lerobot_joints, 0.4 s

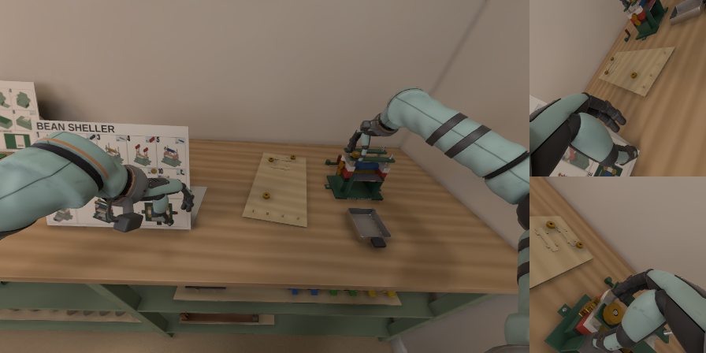R joints 67 84 -39 86 101 -88 61, 587 -449 178, -3 5 -100, 96 -27 -5, 57, tips 12 4 105, 20 74 106, 5 74 105. L joints 74 56 -40 124 101 -99 69, 459 85 162, 0 0 -100, -76 65 0, 30, tips 12 -18 105, 20 -61 105, 5 -61 105. Torso joints 204. Base. Camera 174 -23 476, 75 -22 -63, -24 -97 4
{"right_j1.pos": 66.9, "right_j2.pos": 84.2, "right_j3.pos": -39.2, "right_j4.pos": 85.7, "right_j5.pos": 100.9, "right_j6.pos": -88.4, "right_j7.pos": 60.9, "right_grip.pos": 71, "right_thumb_x.pos": 12.3, "right_thumb_y.pos": 4.4, "right_thumb_z.pos": 104.6, "right_index_x.pos": 19.6, "right_index_y.pos": 74.5, "right_index_z.pos": 105.7, "right_middle_x.pos": 5.2, "right_middle_y.pos": 74.4, "right_middle_z.pos": 105.3, "left_j1.pos": 74.4, "left_j2.pos": 56.1, "left_j3.pos": -39.8, "left_j4.pos": 124.4, "left_j5.pos": 101.5, "left_j6.pos": -99.4, "left_j7.pos": 69.1, "left_grip.pos": 37, "left_thumb_x.pos": 12.2, "left_thumb_y.pos": -17.9, "left_thumb_z.pos": 104.8, "left_index_x.pos": 20.4, "left_index_y.pos": -60.8, "left_index_z.pos": 105.1, "left_middle_x.pos": 5.1, "left_middle_y.pos": -60.6, "left_middle_z.pos": 105.4, "t1.pos": 204.1, "forward.pos": 0.0, "left.pos": 0.0, "turn_left.pos": 0.0}

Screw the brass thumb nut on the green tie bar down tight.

{"right_j1.pos": 60.8, "right_j2.pos": 79.7, "right_j3.pos": -26.8, "right_j4.pos": 73.2, "right_j5.pos": 120.0, "right_j6.pos": -87.2, "right_j7.pos": 11.5, "right_grip.pos": 71, "right_thumb_x.pos": 12.3, "right_thumb_y.pos": 5.1, "right_thumb_z.pos": 104.6, "right_index_x.pos": 19.5, "right_index_y.pos": 74.0, "right_index_z.pos": 105.3, "right_middle_x.pos": 5.3, "right_middle_y.pos": 74.1, "right_middle_z.pos": 105.2, "left_j1.pos": 74.6, "left_j2.pos": 56.2, "left_j3.pos": -39.8, "left_j4.pos": 124.4, "left_j5.pos": 101.6, "left_j6.pos": -99.5, "left_j7.pos": 69.2, "left_grip.pos": 37, "left_thumb_x.pos": 12.3, "left_thumb_y.pos": -18.6, "left_thumb_z.pos": 104.8, "left_index_x.pos": 20.4, "left_index_y.pos": -60.8, "left_index_z.pos": 105.1, "left_middle_x.pos": 5.0, "left_middle_y.pos": -60.1, "left_middle_z.pos": 105.4, "t1.pos": 203.3, "forward.pos": 0.0, "left.pos": 0.0, "turn_left.pos": 0.0}
